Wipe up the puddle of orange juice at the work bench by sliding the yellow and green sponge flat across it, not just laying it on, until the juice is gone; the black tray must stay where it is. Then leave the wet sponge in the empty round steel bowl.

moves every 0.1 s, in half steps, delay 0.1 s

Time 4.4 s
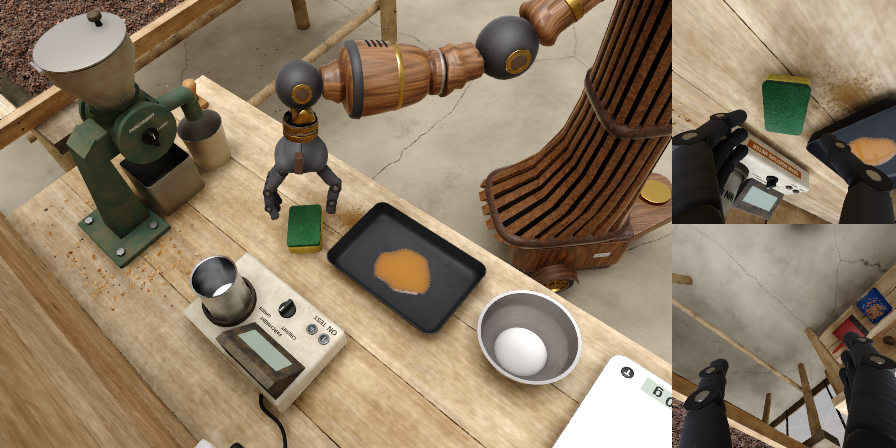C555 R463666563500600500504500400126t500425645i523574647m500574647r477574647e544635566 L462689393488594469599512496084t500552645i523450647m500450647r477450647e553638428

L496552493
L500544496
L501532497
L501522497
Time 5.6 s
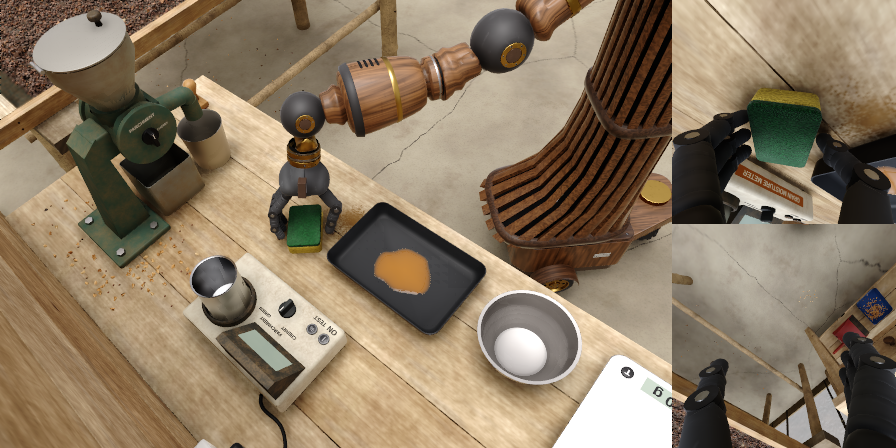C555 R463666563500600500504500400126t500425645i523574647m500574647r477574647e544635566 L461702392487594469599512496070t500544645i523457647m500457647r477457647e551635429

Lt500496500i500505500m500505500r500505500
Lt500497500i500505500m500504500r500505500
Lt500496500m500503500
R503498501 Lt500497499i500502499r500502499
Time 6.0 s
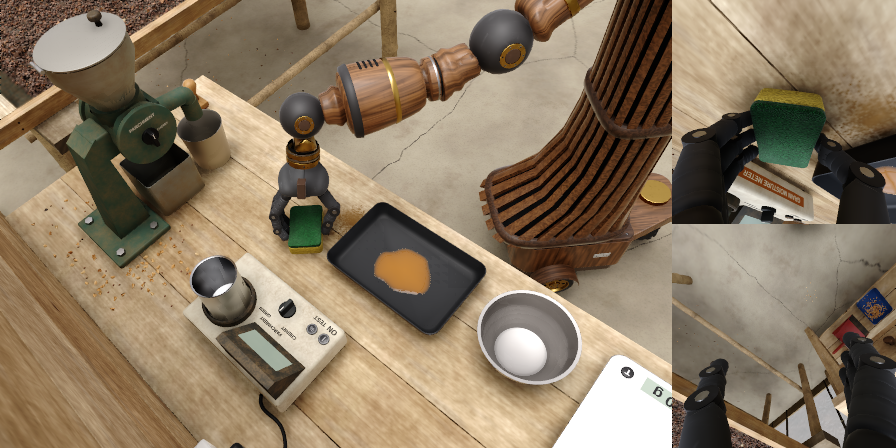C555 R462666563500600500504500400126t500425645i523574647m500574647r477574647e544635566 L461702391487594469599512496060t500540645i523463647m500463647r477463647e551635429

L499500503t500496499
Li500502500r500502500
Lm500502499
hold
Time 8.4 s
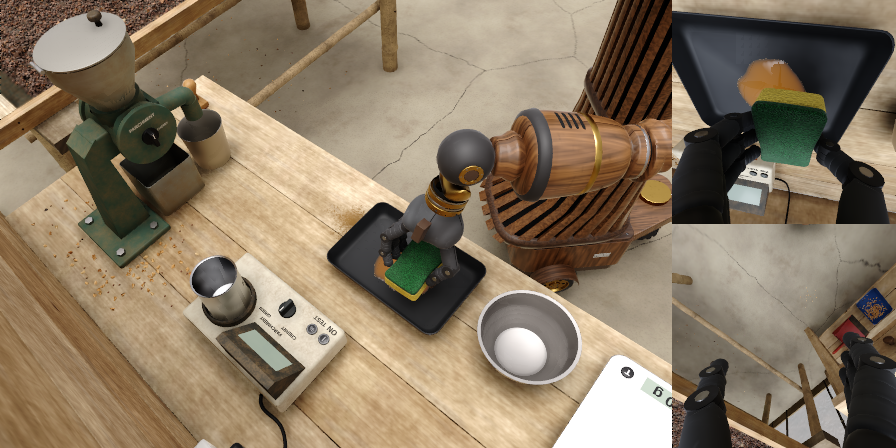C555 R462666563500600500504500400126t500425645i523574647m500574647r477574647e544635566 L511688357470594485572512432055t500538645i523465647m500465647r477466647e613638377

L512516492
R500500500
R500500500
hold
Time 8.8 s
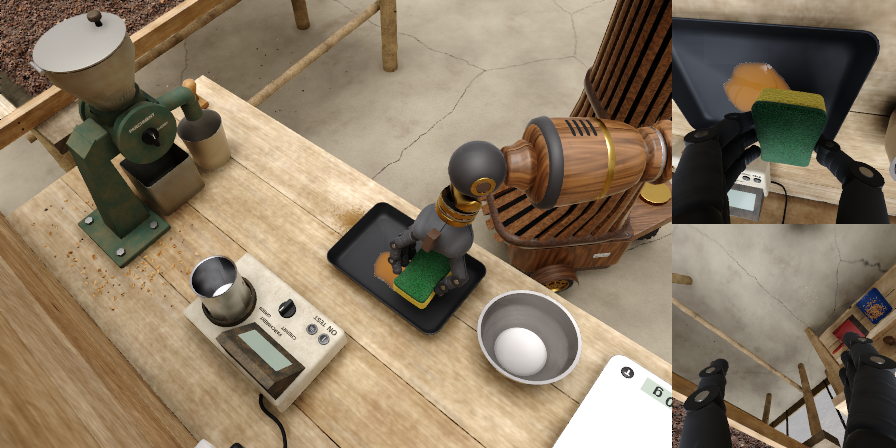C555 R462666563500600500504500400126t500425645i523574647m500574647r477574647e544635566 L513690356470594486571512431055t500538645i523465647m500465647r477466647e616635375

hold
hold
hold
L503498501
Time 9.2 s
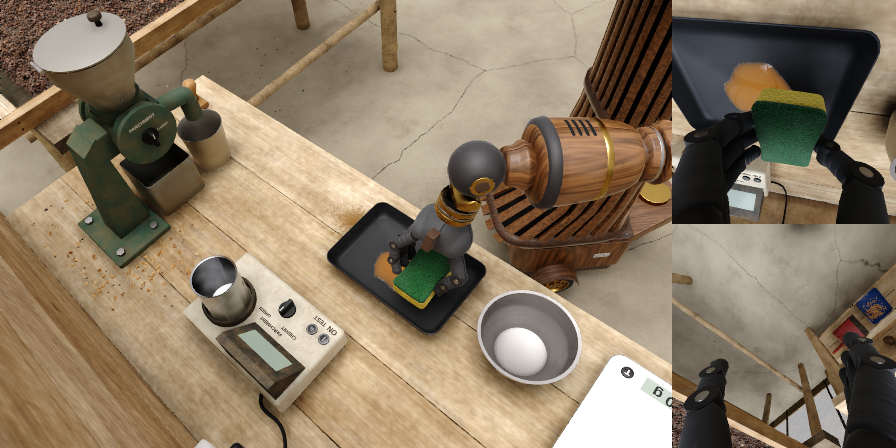C555 R462666563500600500504500400126t500425645i523574647m500574647r477574647e544635566 L513690356470594486571512431055t500538645i523465647m500465647r477466647e616635375

R503498501
L503498501
L498500501
hold
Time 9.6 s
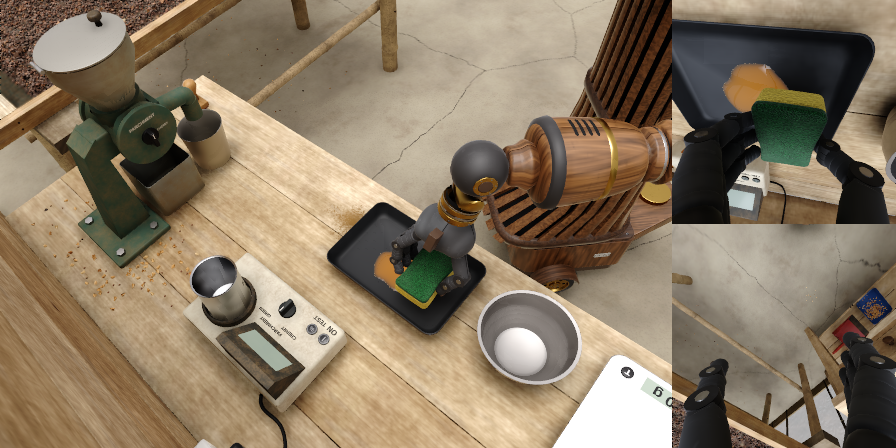C555 R463666563500600500504500400126t500425645i523574647m500574647r477574647e544635566 L514690356470594486571512431055t500538645i523465647m500465647r477466647e617635375

L498504501
L499518503
L498528505499502498500
L498532505
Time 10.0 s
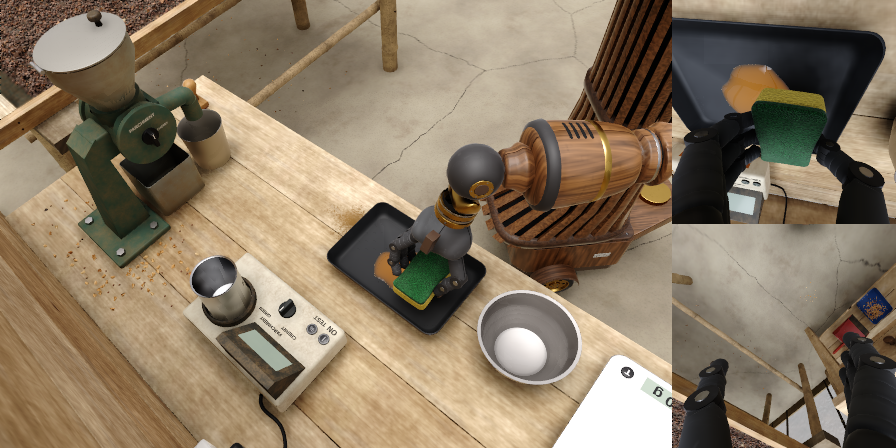C555 R462666563500600500503500400126t500425645i523574647m500574647r477574647e544635566 L513693356470594486571512431055t500538645i523465647m500465647r477466647e616637376

L499532503
L500528500
L500522500
L501516502
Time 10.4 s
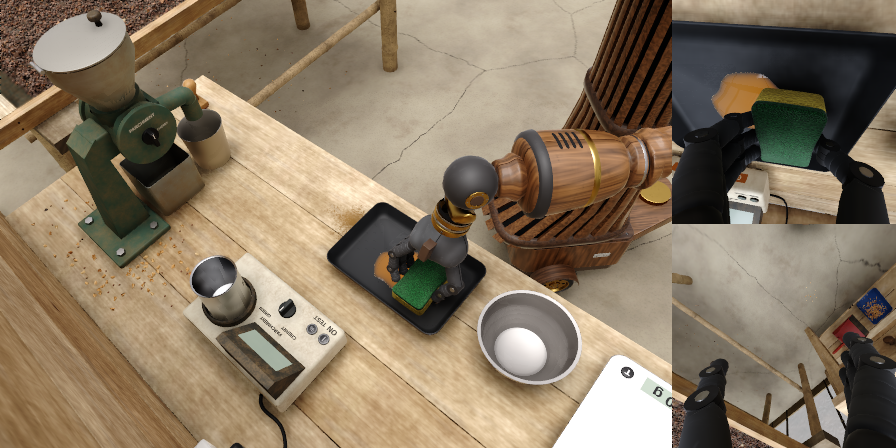C555 R462666563500600500504500400126t500425645i523574647m500574647r477574647e544635566 L513700357471595486571511430055t500538645i523465647m500465647r477466647e615642379

R503498501 L501508502
R503498501
hold
hold
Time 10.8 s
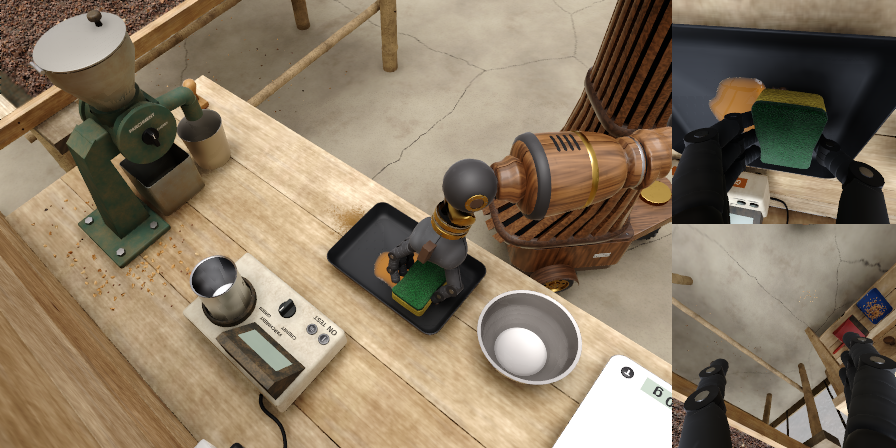C555 R463666563500600500503500400126t500425645i523574647m500574647r477574647e544635566 L513701357470594486571512430055t500538645i523465647m500465647r477466647e614643381

hold
hold
L497500504
L489498510
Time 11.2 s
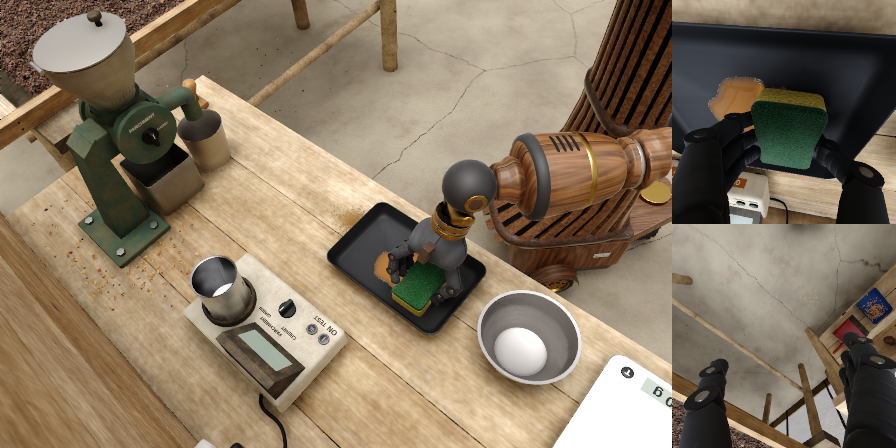C555 R463666563500600500504500400126t500425645i523574647m500574647r477574647e544635566 L513701357470594486571511430055t500538645i523465647m500465647r477466647e614643380

L479498520
R500500500 L473500527t500496500m500502500
L469500531
L465498533i500502500
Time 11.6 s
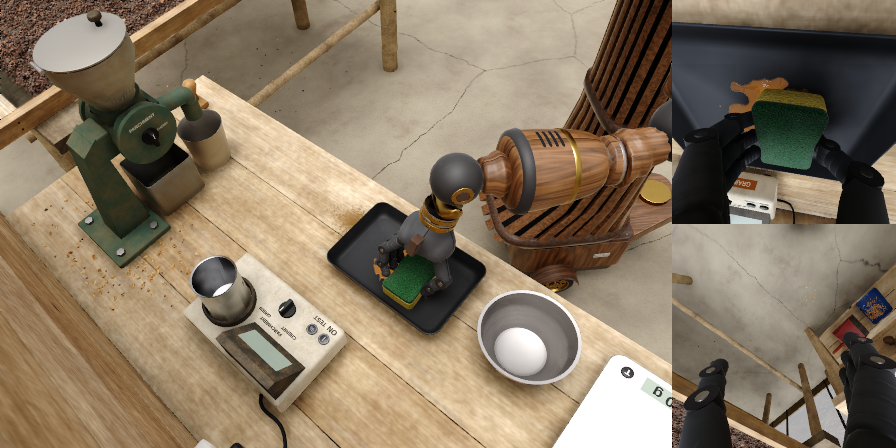C555 R462666563500600500504500400126t500425645i523574647m500574647r477574647e544635566 L508701361471594486571511430055t500538645i523465647m500466647r477466647e610646384

R503498501 L467498532
L467498532t500496499i500503499r500502499
L463500534
L464500536500498500500m500502500r500502500
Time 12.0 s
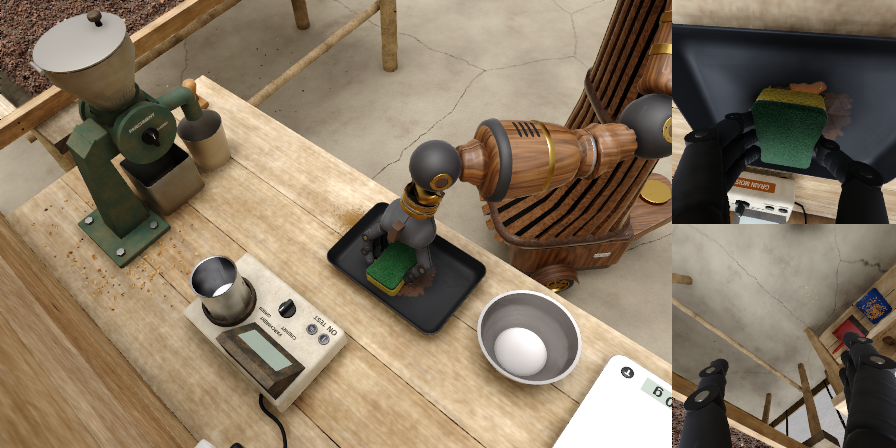C555 R463666563500600500504500400126t500425645i523574647m500574647r477574647e544635566 L501701368470594486571512430054t500537645i523466647m500466647r477466646e603652391

L478500537
L495498536t500497500
L520500522i500501500
L537500502t500498500
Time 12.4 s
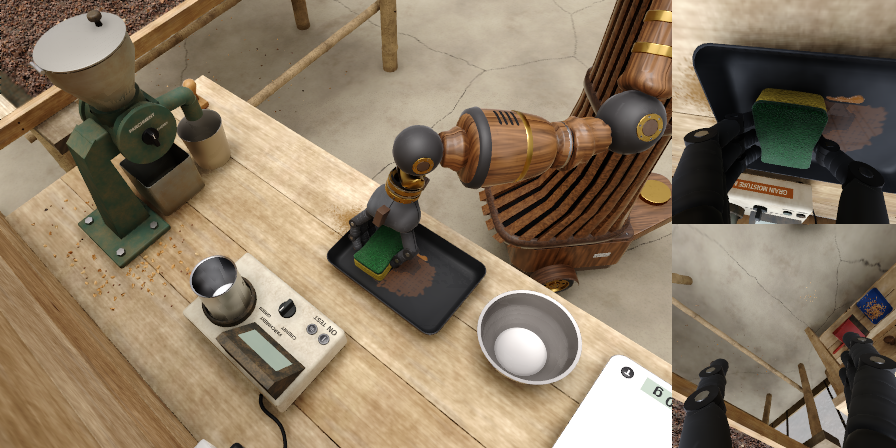C555 R462666563500600500503500400126t500425645i523574647m500574647r477574647e544635566 L497701376471594485571512431054t500537645i523466646m500466647r477466647e598655398

L541498484
L538500472501500502500
L535500467
L535500467
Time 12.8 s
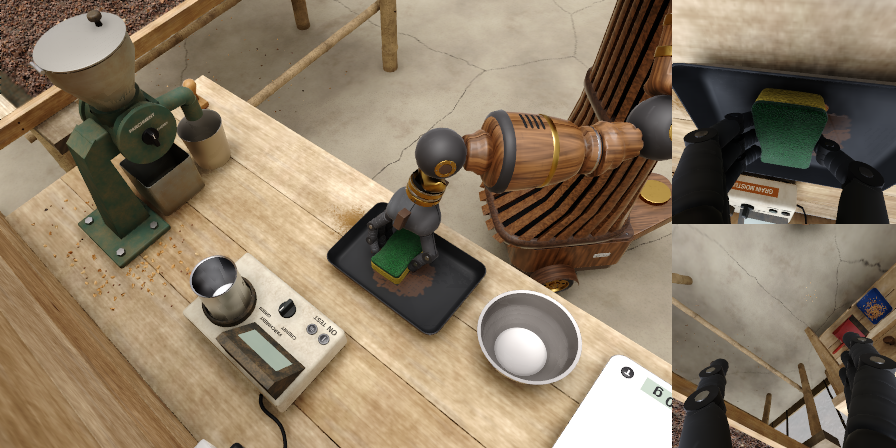C555 R462666563500600500504500400126t500425645i523574647m500574647r477574647e544635566 L505701372470594485571512431054t500538645i523466647m500466647r477466647e607653392

L535500467
R503498501 L536500469
L537498471
R502498499 L531498473i500502500
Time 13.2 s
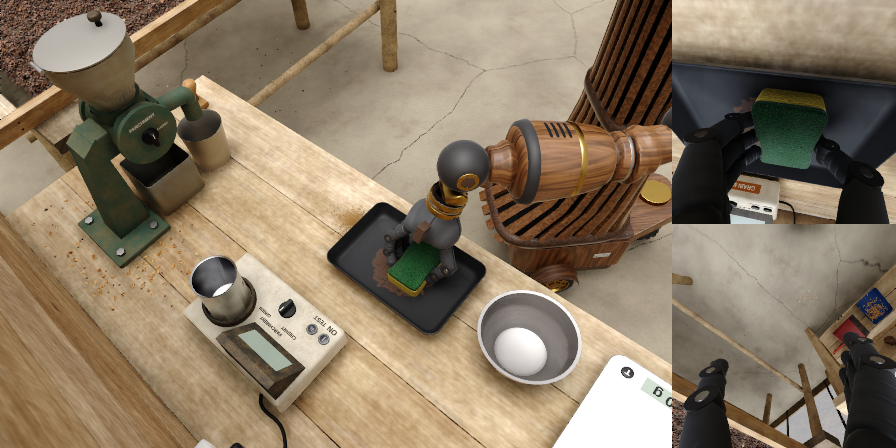C555 R463666563500600500503500400126t500425645i523574647m500574647r477574647e544635566 L513701366470594485571512431054t500538645i523466647m500466647r477466647e615647384

R499500498 L524500477
R497502499 L515500481
R497500499 L509500491
L505500497
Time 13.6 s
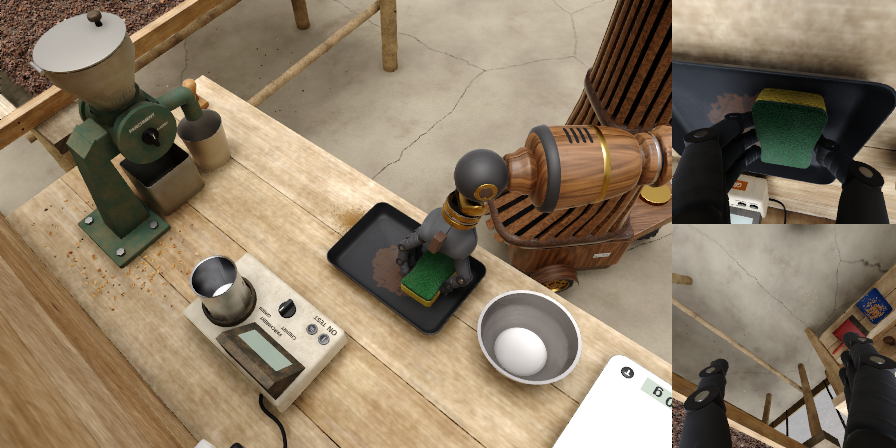C555 R462666563500600500504500400126t500425645i523574647m500574647r477574647e544635566 L517701361470594485571512431054t500538645i523466647m500466647r477466647e620640378

hold
hold
hold
hold
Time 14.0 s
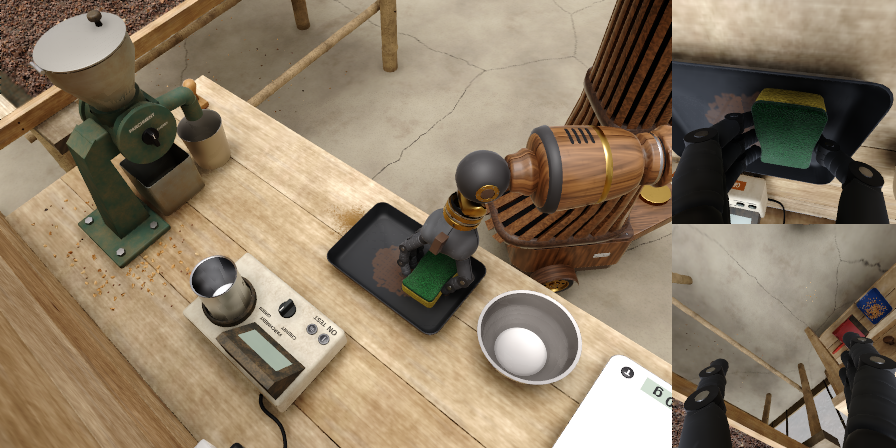C555 R462666563500600500504500400126t500425645i523574647m500574647r477574647e544635566 L518701361470594485572512431054t500538645i523466647m500466647r477466647e620640377

L501500502
R504498503 L499500503
R501500502 L497500504
L496500502
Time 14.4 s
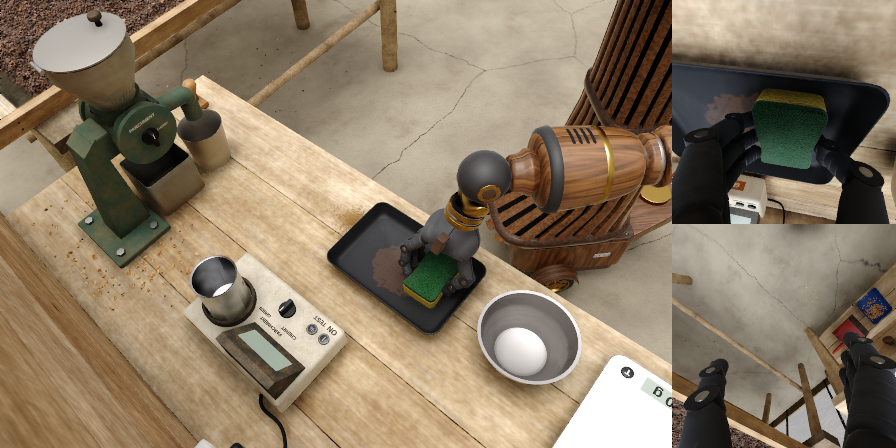C555 R463666563500600500504500400126t500425645i523574647m500574647r477574647e544635566 L518701361470594485571512431054t500538645i523466647m500466647r477466647e621640378

L498500501
hold
R500496500 L502496499
R500486500e500486500 L502486499t500497500e500486500
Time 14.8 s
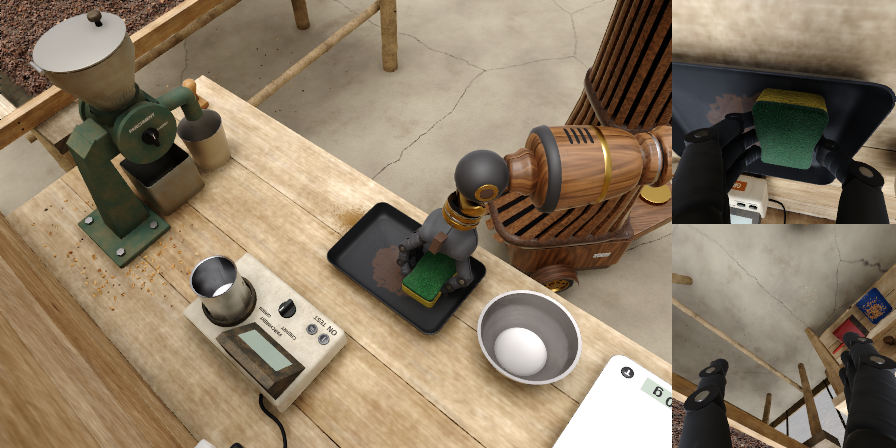C555 R463666563500600500503500400126t500425645i523574647m500574647r477574647e544635566 L517701361470594485571512431054t500538645i523466647m500466647r477467647e620641378

R499468498e500468500 L502470499e500470500
R502454499e499458498 L502454499e501458497
R503450501e499458498 L503450501e501454497
R503452501e500458500 L503452501e501456497
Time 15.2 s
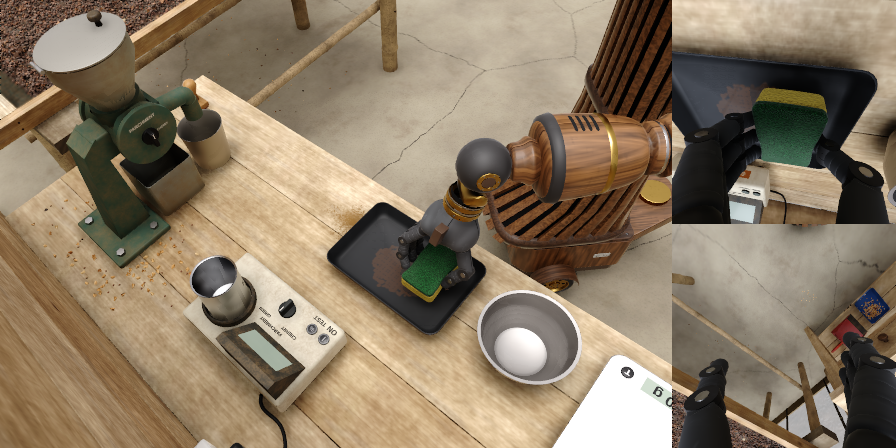C555 R462658563500600500504500400126t500425645i523574647m500574647r477574647e543630566 L517694361470594485571512431055t500538645i523466647m500466647r477467647e620634377

R500458500e500458500 L500458500e500460500
R499464498e500460500 L499462498e499462503
R503472501e504464500 L500470500e499468507
R503484501
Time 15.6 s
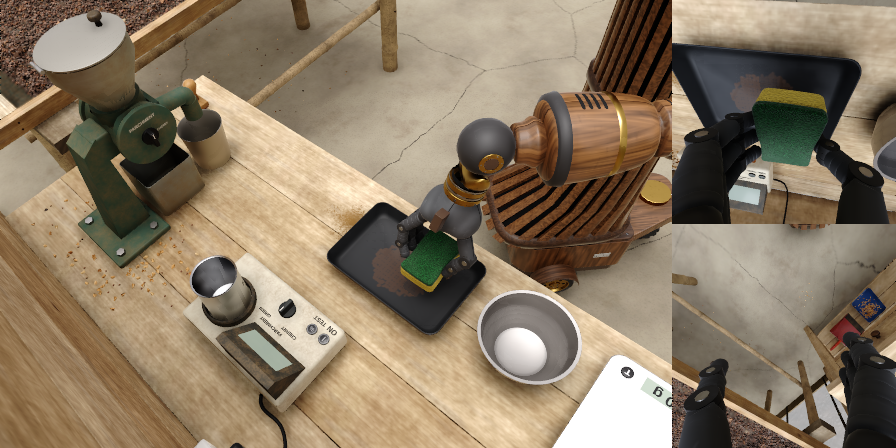C555 R462649563500600500503500400126t500425645i523574647m500574647r477574647e544620566 L517685361470594486571512431055t500538645i523466647m500466647r477467647e620625377

L503496501
L500500500
hold
hold
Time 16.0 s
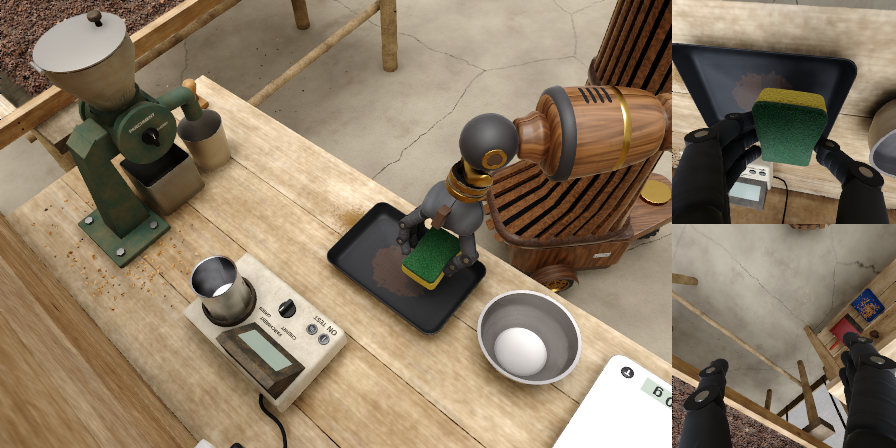C555 R463648563500600500504500400126t500425645i523574647m500574647r477574647e544617566 L517684361470594485571512431055t500538645i523466647m500466647r477467647e620623378

L504498498500498500500
L513492491500490500500
R503498501 L521486483500480500500
R503498501 L526482476500470500500
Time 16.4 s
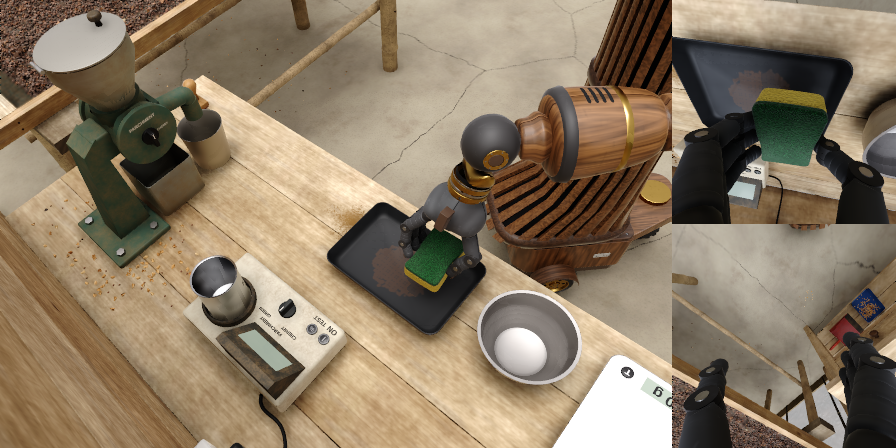C555 R462648563500600500504500400126t500425645i523574647m500574647r477574647e544618566 L519683359471594484575512435055t500538645i523466647m500466647r477467647e621622377

L530482471500460500500
R500500500 L533482468500452500500
L536484464500448500500
L536488464500446500500
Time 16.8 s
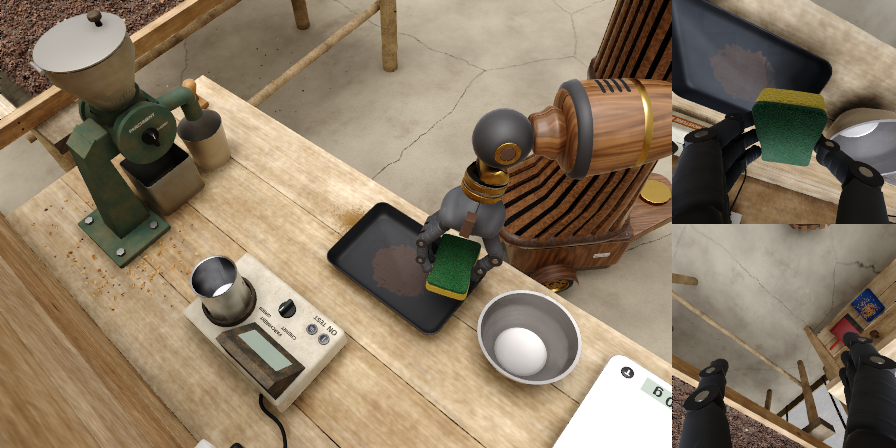C555 R462648563500600500504500400126t500425645i523574647m500574647r477574647e544618566 L526680353477594476592512462055t500538645i523466647m500466647r477467647e624614372

L537492466499444498500
L534492465499444498500
L531494467500444500500
L529498468500444500500
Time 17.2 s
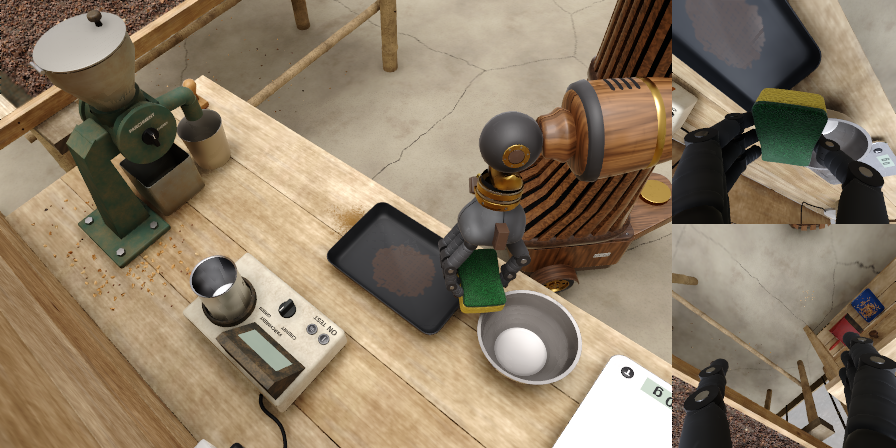C555 R463648563500600500504500400126t500425645i523574647m500574647r477574647e544618566 L534678344490594468599512504055t500538645i523466647m500466647r477467647e625611370

L531500467500444500500
L534500465498444501500
L536498464497446499500
L536498464499452498500
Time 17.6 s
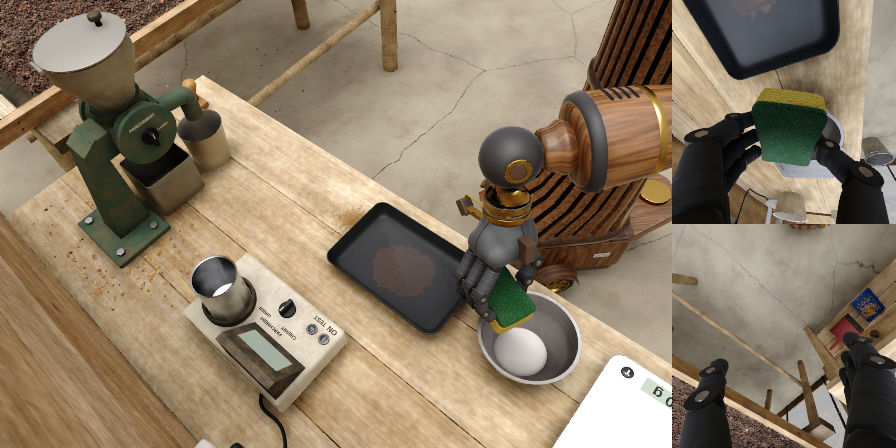C555 R462648563500600500503500400126t500425645i523574647m500574647r477574647e544618566 L541678337504594466589512544055t500538645i523466647m500466647r477467647e623610370

L533498468500456500500
L531498469500462500500
L529498472500470500500
L522498476500476500500
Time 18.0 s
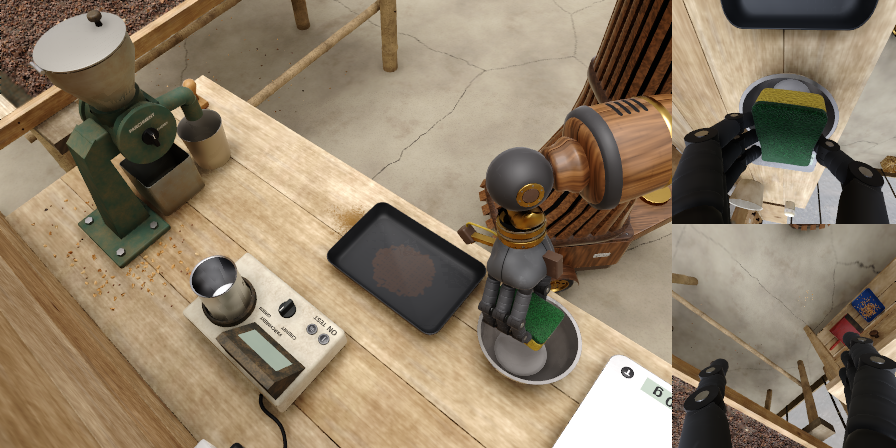C555 R462648563500600500504500400126t500425645i523574647m500574647r477574647e544618566 L548678330515594470570512570055t500538645i523466647m500466647r477467647e622609369

L518498482500482500500
L513498491
hold
hold
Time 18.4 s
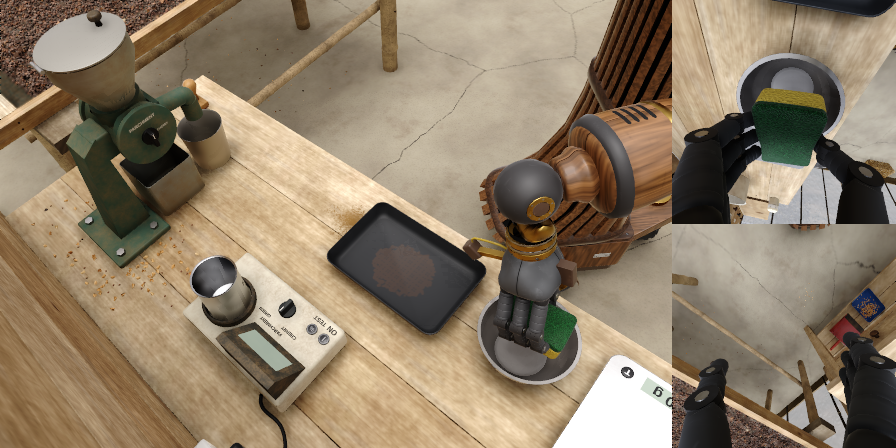C555 R463648563500600500503500400126t500425645i523574647m500574647r477574647e544618566 L552678327517594471563512577055t500538645i523466647m500466647r477467647e622607369

hold
hold
hold
L504498498
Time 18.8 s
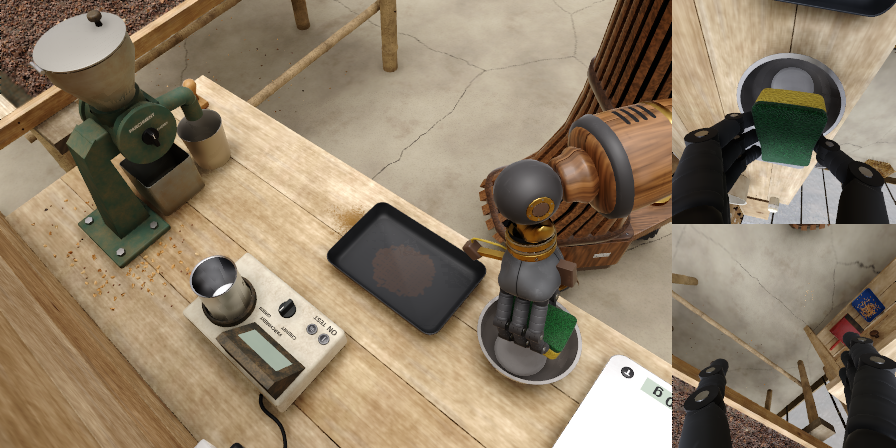C555 R462648563500600500504500400126t500425645i523574647m500574647r477574647e544618566 L551678327518594471563512577055t500538645i523466647m500466647r477467647e622607369

hold
hold
L500498500
R503498501
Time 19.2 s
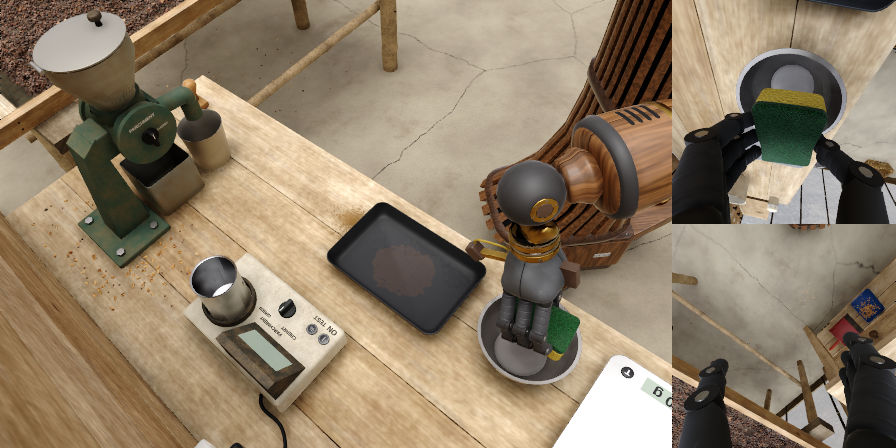C555 R462648562500600500504500400126t500425645i523574647m500574647r477574647e544618566 L552678326518594471563512577055t500538645i523466647m500466647r477467647e622607368

R501500502 L496500502
R499500503 L496510502501500502500
L498526501506500504500
L501540497510500506500
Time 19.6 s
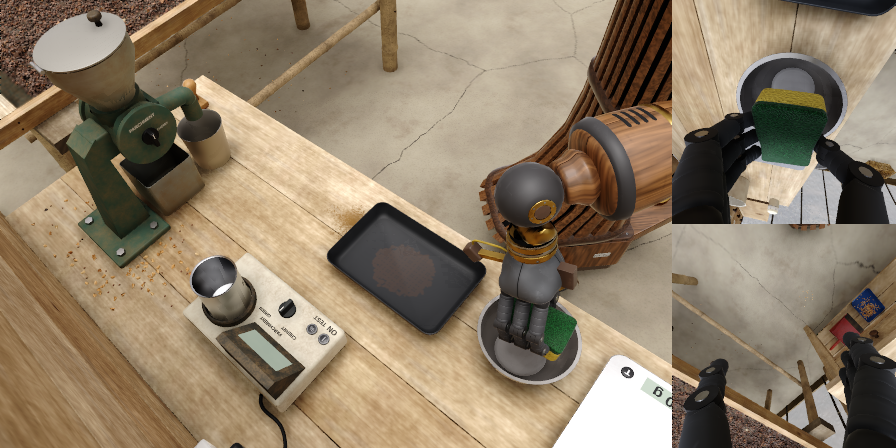C555 R462648563500600500504500400126t500425645i523574647m500574647r477574647e544618566 L551679326517595472563512577055t500538645i523466647m500466647r477467647e622608369

L503550496511500508500
L502550499510500506500
L502546499
L500534500
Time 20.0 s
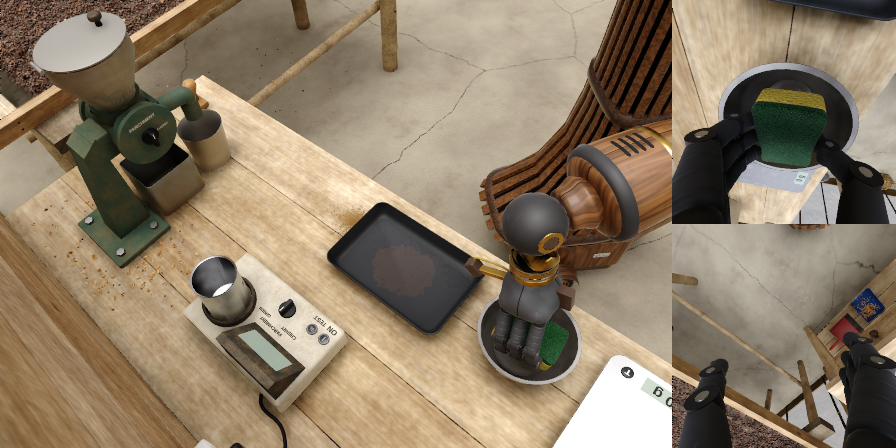C555 R463648563500600500504500400126t500425645i523574647m500574647r477574647e544618566 L551690326513597479562508578055t500538645i523466647m500466647r477467647e621613372

L501524502
L501514502
hold
R504498500
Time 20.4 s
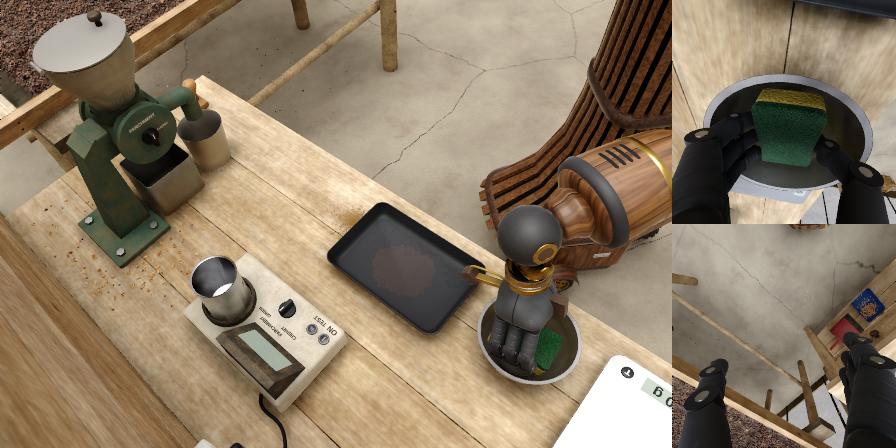C555 R462648563500600500503500400126t500425645i523574647m500574647r477574647e544618566 L551695326513597479562508578055t500538645i523466647m500466647r477467647e619617374

L502498499
L500500500
hold
R497500499
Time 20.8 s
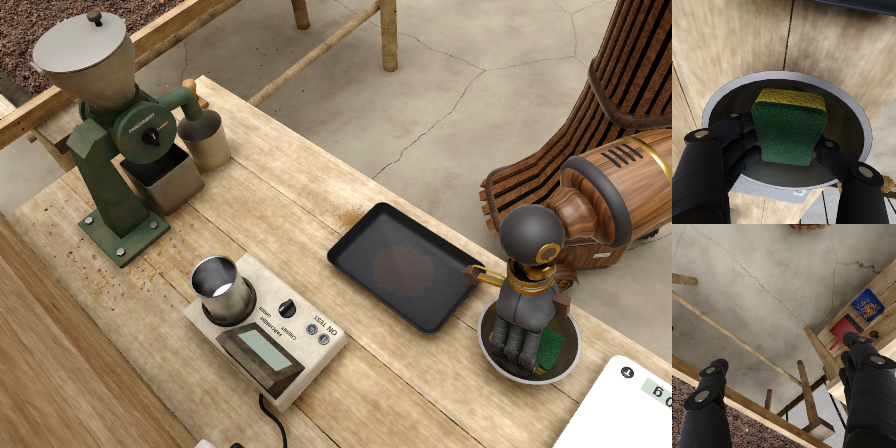C555 R463648563500600500504500400126t500425645i523574647m500574647r477574647e544618566 L551695326512597479562509578055t500538645i523466647m500466647r477467647e619617374

L502498499i500501500r500501500
Lt500501500i500498500m500498500r500497500
Lt500505500i500493500m500493500r500492500
R502498504 L498500501t500506500i500492500m500492500r500491500
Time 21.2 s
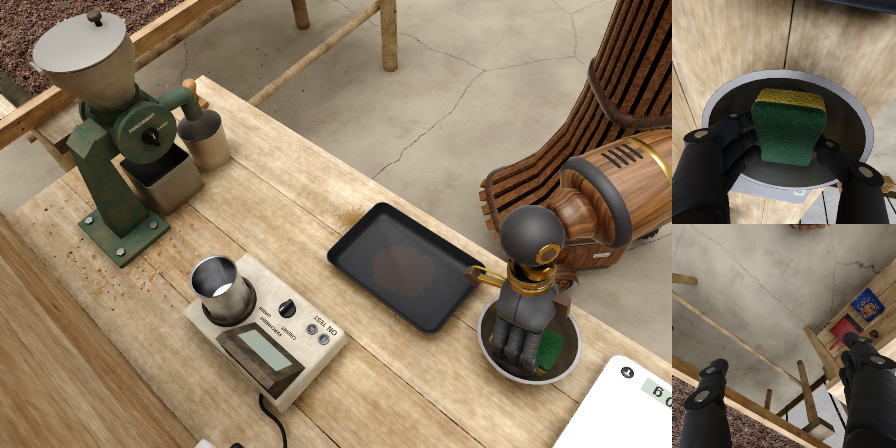C555 R462648563500600500504500400126t500425645i523574647m500574647r477574647e544617566 L551695326512597479562509578057t500539645i523464647m500465647r477465647e619617374

Lt500506500i500493500m500493500r500493500
Li500496500
R502500499 L501498502t500502500i500498500m500498500
hold
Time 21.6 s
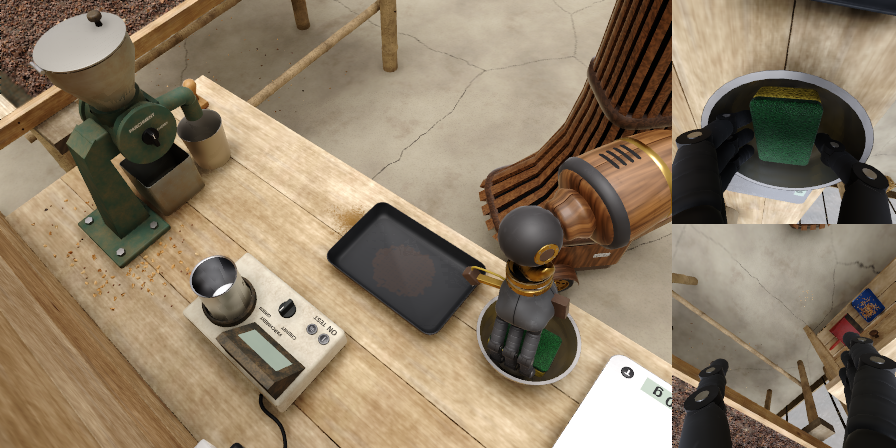C555 R462648563500600500504500400126t500425645i523574647m500574647r477574647e544618566 L551695326513597479562509578070t500545645i523457647m500457647r477457647e619618374

L503498501
L498500501
hold
hold
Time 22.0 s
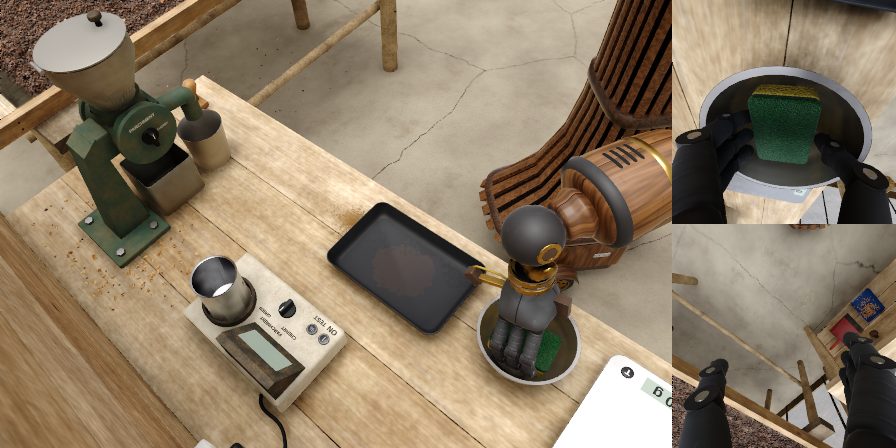C555 R463648563500600500504500400126t500425645i523574647m500574647r477574647e544618566 L551695326512597479562509578071t500545645i523457647m500457647r477457647e619618374

L500494500
L502480499
L504464498
R501498497 L504450500
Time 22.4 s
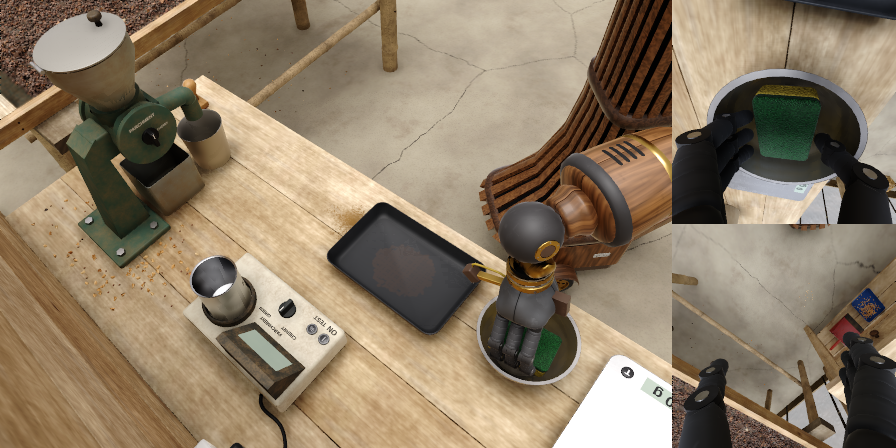C555 R462648563500600500504500400126t500425645i523574647m500574647r477574647e544618566 L551692326512597479562509578071t500545645i523457647m500457647r477457647e619616374

L497436504
L489424510497498499500
L477422521496498497500
L465428533496500496500
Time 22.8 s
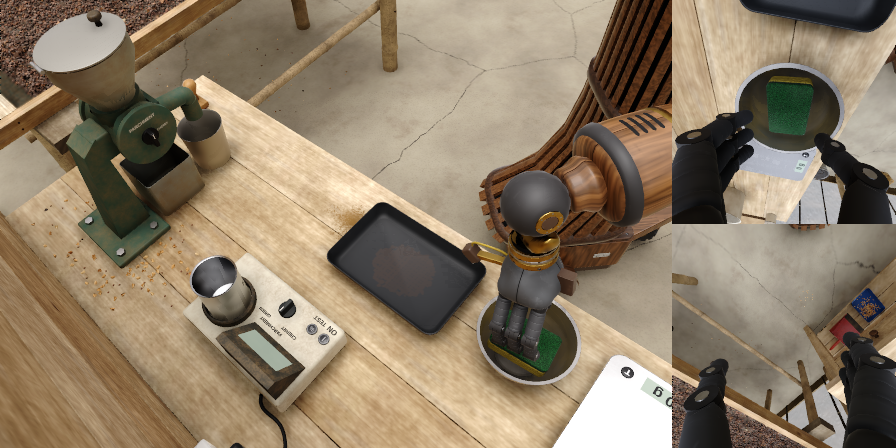C555 R462648563500600500503500400126t500425645i523574647m500574647r477574647e544618566 L549678328513597478562510578071t500545645i523457647m500457647r477457647e622606368

L457436539494500496500
R499500498 L456446538494500496500
L460454531496500496500
L464460527496500496500
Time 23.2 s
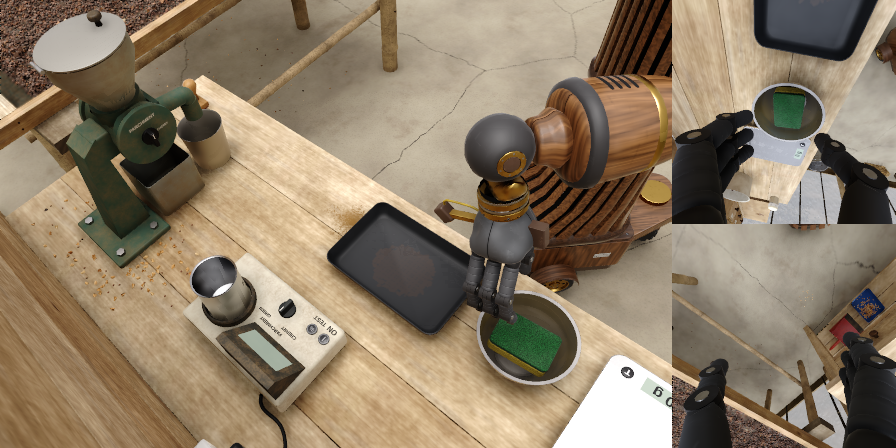C555 R463648563500600500504500400126t500425645i523574647m500574647r477574647e544618566 L540664336515595474562511577071t500545645i523457647m500457647r477457647e616609370

R500498500 L471468523
L480474519497500499500
R503498501 L489482514
hold
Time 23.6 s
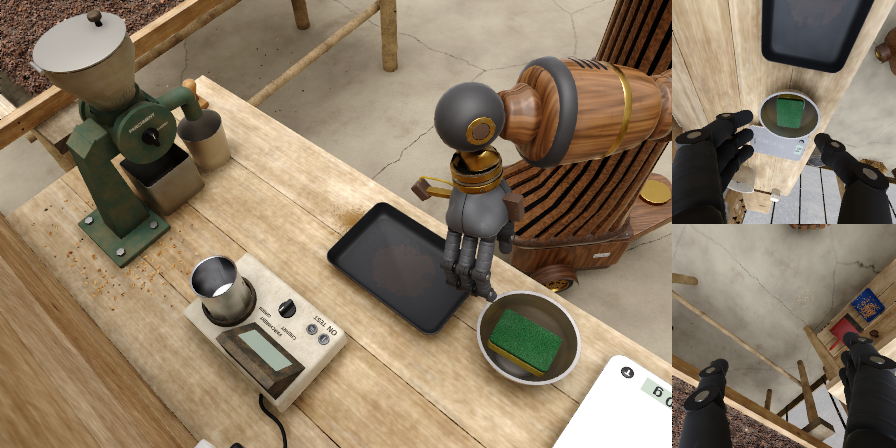C555 R462648563500600500504500400126t500425645i523574647m500574647r477574647e544617566 L534658340517594471562512577071t500545645i523457647m500457647r477457647e608614374

L499498503
R501498502
R499500503
hold
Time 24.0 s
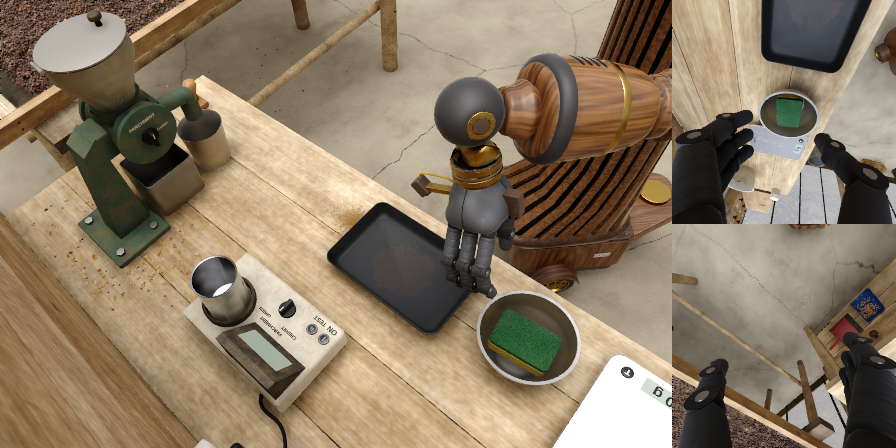C555 R463648563500600500504500400126t500425645i523574647m500574647r477574647e544618566 L534657341517594472562512577071t500545645i523457647m500457647r477457647e607615374

R501500502 L500500500
hold
hold
R501500497 L504498498
